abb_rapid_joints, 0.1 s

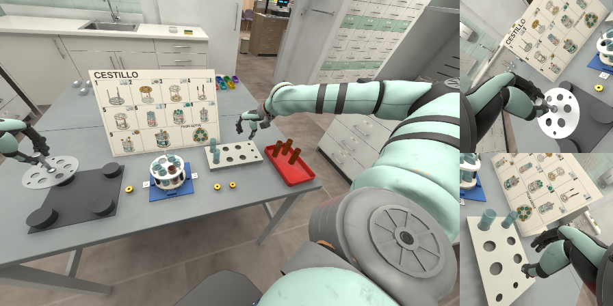R joints 107 110 -111 117 96 -42 34, 463 -413 119, -1 0 -100, 99 16 -1, 35, tips 13 16 104, 20 63 106, 5 63 105. L joints 117 64 -99 100 106 -53 49, 571 118 202, 0 0 -100, -87 50 0, 11, tips 14 -26 104, 20 -50 106, 6 -49 105. Torso joints 221. Base. Camera 141 -54 495, 52 -47 -71, -60 -80 9
T_ROB_R: MoveAbsJ [106.7,109.8,-111.3,117.1,96.0,-42.1,33.9], vmax, fine, tool0;
T_ROB_R: g_MoveTo 35.1;
T_ROB_R: Set_thumb [12.9,15.5,104.4];
T_ROB_R: Set_index [20.5,63.4,105.5];
T_ROB_R: Set_middle [5.5,63.1,104.8];
T_ROB_L: MoveAbsJ [116.6,63.6,-99.0,100.0,105.9,-53.2,49.3], vmax, fine, tool0;
T_ROB_L: g_MoveTo 10.6;
T_ROB_L: Set_thumb [14.1,-26.4,104.3];
T_ROB_L: Set_index [20.0,-49.7,105.6];
T_ROB_L: Set_middle [5.6,-49.4,105.1];
Set_torso [220.7];
Set_base [0.0,0.0,0.0];

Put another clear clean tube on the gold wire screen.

T_ROB_R: MoveAbsJ [110.7,100.7,-114.3,116.4,89.3,-42.2,47.0], vmax, fine, tool0;
T_ROB_R: g_MoveTo 35.4;
T_ROB_R: Set_thumb [13.0,15.3,104.4];
T_ROB_R: Set_index [20.4,63.5,105.5];
T_ROB_R: Set_middle [5.5,63.2,104.8];
T_ROB_L: MoveAbsJ [116.6,63.6,-99.0,100.0,106.0,-53.2,49.2], vmax, fine, tool0;
T_ROB_L: g_MoveTo 0.0;
T_ROB_L: Set_thumb [15.1,-36.5,101.2];
T_ROB_L: Set_index [18.9,-42.6,103.0];
T_ROB_L: Set_middle [5.4,-45.0,103.2];
Set_base [-0.1,0.0,0.0];
